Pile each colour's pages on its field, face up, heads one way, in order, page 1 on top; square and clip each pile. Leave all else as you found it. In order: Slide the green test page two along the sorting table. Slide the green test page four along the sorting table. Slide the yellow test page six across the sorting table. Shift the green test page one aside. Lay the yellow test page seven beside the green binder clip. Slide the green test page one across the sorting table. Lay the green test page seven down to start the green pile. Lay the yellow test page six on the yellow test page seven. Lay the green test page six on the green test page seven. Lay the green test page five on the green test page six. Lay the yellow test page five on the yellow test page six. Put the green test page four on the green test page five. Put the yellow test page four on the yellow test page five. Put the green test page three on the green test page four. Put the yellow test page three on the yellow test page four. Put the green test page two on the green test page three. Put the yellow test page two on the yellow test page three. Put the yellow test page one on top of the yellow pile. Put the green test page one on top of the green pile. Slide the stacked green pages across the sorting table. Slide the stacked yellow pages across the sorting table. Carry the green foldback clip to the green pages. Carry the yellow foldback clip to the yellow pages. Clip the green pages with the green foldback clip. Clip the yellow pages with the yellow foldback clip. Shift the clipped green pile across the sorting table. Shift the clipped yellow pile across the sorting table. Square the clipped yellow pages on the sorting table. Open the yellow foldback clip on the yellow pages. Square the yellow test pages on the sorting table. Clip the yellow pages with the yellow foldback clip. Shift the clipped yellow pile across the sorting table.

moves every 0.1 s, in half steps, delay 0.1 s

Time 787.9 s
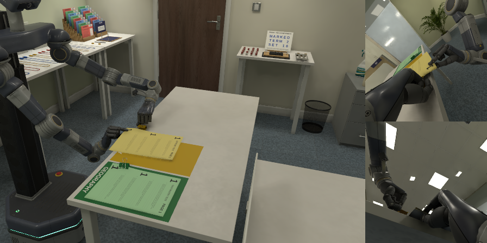C527 R431681575598481492481402493000t515539625i516553626m506545563r490543556l478541551e351660545 L450683592496597474524526593000t535435602i521458563m505461561r490463559l478463554e396640666

Lm500498512
R503502497 L495540496m500498512
R506504496
hold
Lm500497512
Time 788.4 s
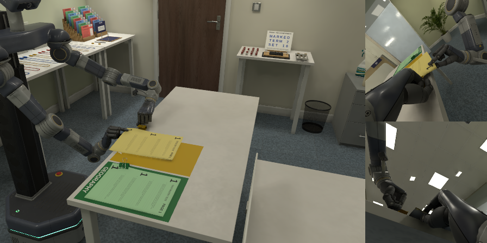C527 R432681575598481492481402493000t515539625i516553626m506545563r490543556l478541551e351660546 L450683592496596474524526593000t535435602i521458563m506461563r490463559l478463554e396640666

hold
hold
L493528495m500498511
L493518495m500498510
L493514495
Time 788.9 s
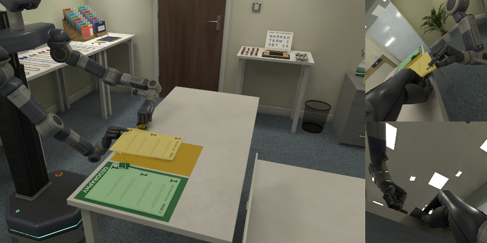C527 R432681575598481492481402493000t515539625i516553626m506545563r490543556l478541551e351660546 L450683592496596474524526593000t535435602i521458563m506460564r490463559l478463554e396640666

L495512496
L495508498m500498508
L495500498m500500505
L496486498e507486503
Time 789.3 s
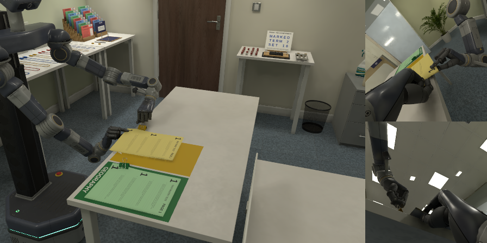C527 R432681574598481492481402493000t515539625i516553626m506545563r490543556l478541551e351660545 L450680592495597475524526594000t535435602i521458563m506459569r490463559l478463554e397639666

L496474498m500502501
L496476500m500501495
Lm500501493
hold
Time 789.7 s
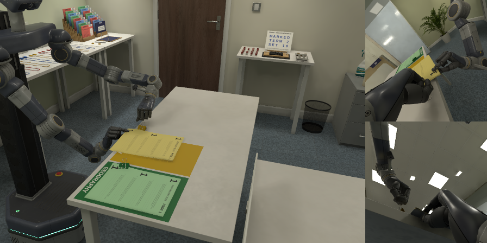C527 R433681574598481492481402493000t515539625i516553626m506545563r490543556l478541551e351660545 L450676592494597476524524594000t535435602i521458563m506460571r490463559l478463554e398637667

Lm500500496
hold
R496498498
hold
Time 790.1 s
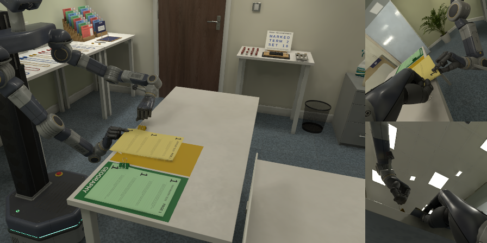C527 R433681574598481492481402493000t515539625i516553626m506545563r490543556l478541551e351660545 L450676592494597476524524594000t535435602i521458563m506460564r490463559l478463554e398637667

L498498499
hold
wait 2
Re503504488 L498498499e503502499
R498496499e505512474 Le504508500
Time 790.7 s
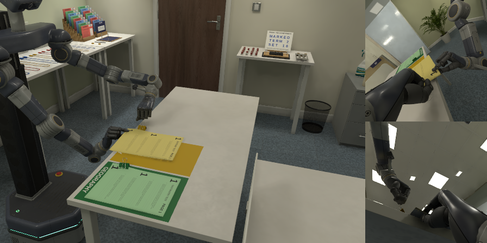C527 R432681574598482492481402493000t515539625i516553626m506545563r490543556l478541551e351660545 L450676592494597476524524594000t535435602i521458563m506460564r490463559l478463554e398637667

Re506518466 Le506514501
Re506520461 Le506516501
Re506524461 Le508520501
Re506524466 Le508520501
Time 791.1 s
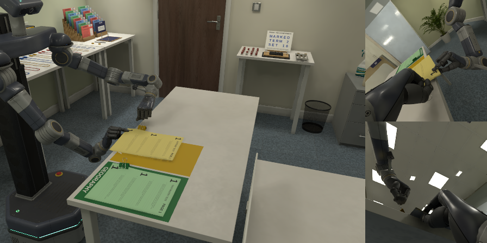C527 R432681574598482492481402493000t515539625i516553626m506545563r490543556l478541551e352664538 L450676592494597476524524594000t535435602i521458563m506460564r490463559l478463554e399640668

Re506522472 Le506518501
R498500499e504516480 Le504514500
Re502512490 L496500498
hold
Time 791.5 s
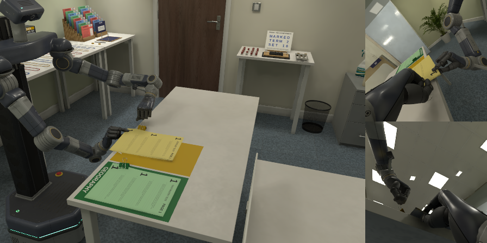C527 R433681574598482492481402493000t515539625i516553626m506545563r490543556l478541551e354669531 L450676592494597476524524594000t535435602i521458563m506460564r490463559l478463554e400644669

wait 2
L498500499
hold
L498500499
L497514497
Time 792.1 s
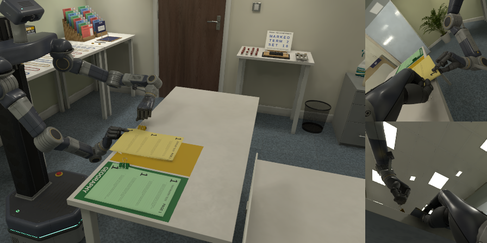C527 R433681574598481492481402493000t515539625i516553626m506545563r490543556l478541551e354669531 L450676592494597476524524594000t535435602i521458563m506460564r490463559l478463554e400645669

L495528491
L496532494
L497526497
L497530501
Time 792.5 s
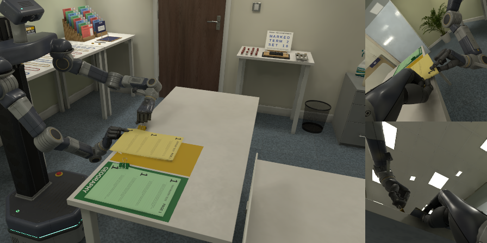C527 R432681574598481492481402493000t515539625i516553626m506545563r490543556l478541551e354669531 L449680591494597476524525594000t535435602i521458563m506460563r490463559l478463554e399647668

L497540501504500502500
L499550502
L497556501m499500504
L497550501m499500506
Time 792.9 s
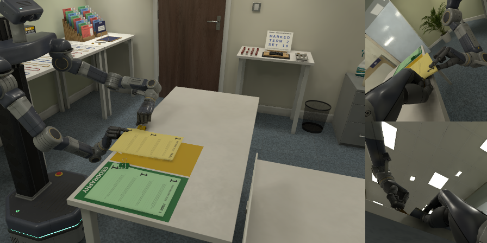C527 R432681575598481492481402493000t515539625i516553626m506545563r490543556l478541551e354669531 L450682591495597475524526594000t535435602i521458563m506459558r490463559l478463554e399648667

Lm499499507
R503500503500502500500 Lm500499508
R504500511500504500500 Lm500500509
R505500513500506500500 Lm500500509
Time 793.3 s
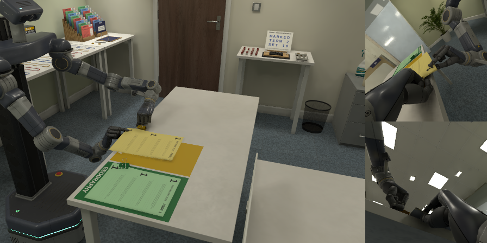C527 R432681575598481491480402493000t515539625i516553626m506545563r490543556l478541551e354669532 L450683591496597475524526594000t535435602i521458563m505458558r490463559l478463554e398649667

R505502513500508500500 Lm500500510
R505502513500508500500
R504500515500506500500 Lm501501510
R505500513502506501500 Lm501501510
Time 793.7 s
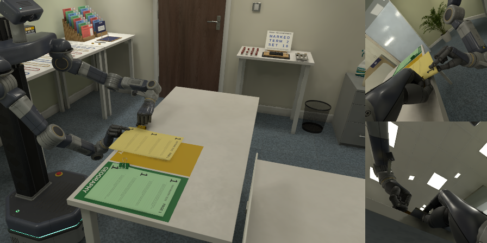C527 R433681578597481486480402495000t515539625i516553626m506545563r490543556l478541551e355670537 L450683591496597475524526594000t535435602i521458563m505458559r490463559l478463554e398649667

R505500513501506503500 Lm501501511
R507500514499506502500 Lm500501512
R508502512500506500500 Lm500501512
R504502506500504500500 Lm499500513
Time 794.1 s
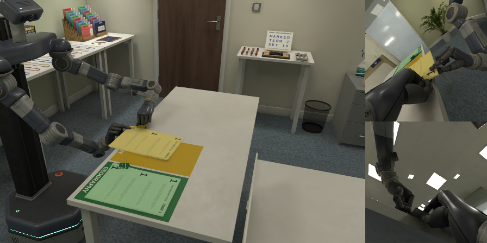C527 R434681582596481481480402495000t515539625i516553626m506545563r490543556l478541551e356670542 L450683591496597475524526594000t535435602i521458563m506461561r490463559l478463554e398649667

R502500501500502500500
Lm499498512
hold
hold
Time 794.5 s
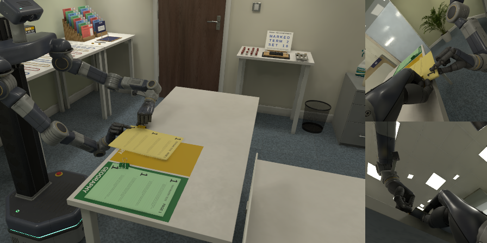C527 R434681582596481480480402496000t515539625i516553626m506545563r490543556l478541551e356669545 L450683591496597474524526594000t535435602i521458563m505462563r490463559l478463554e398649667

Lm500497511
hold
Lm500497510
hold
Lm501497509
hold
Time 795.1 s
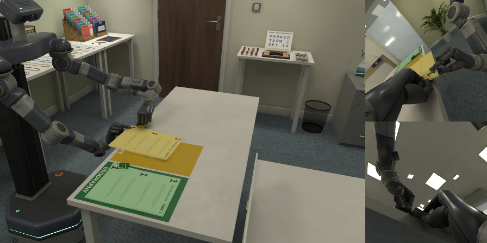C527 R434681582596481480480402496000t515539625i516553626m506545563r490543556l478541551e356669544 L450683591496596474524526593000t535435602i521458563m505461564r490463559l478463554e398649668

L493532495
L493524495
R501500498501500503500 L495520496
R498500499502500505500 L495518498
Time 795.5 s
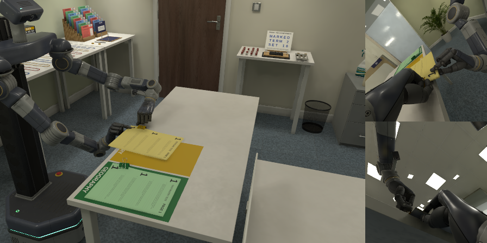C527 R434681582596481480480402496000t515539625i516553626m506545563r490543556l478541551e356669544 L450682591496597474524526593000t535435602i521458563m506460564r490463559l478463554e398648668

R498500499504500506500 L496516498m499499508
R498500499504500506500 L496516498m499500506
L495512498
L495506496m500500503e504492500
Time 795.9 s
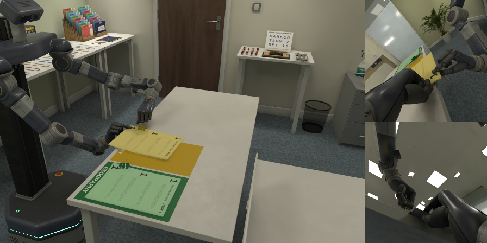C527 R434681582597486479484401494000t515539625i516553626m506545563r490543556l478541551e355670542 L450680591495597475524525594000t535435602i521458563m505459568r490463559l478463554e399648668

L495496496m500501502
L496484498
L496462500m500501500
L496440500m500500496
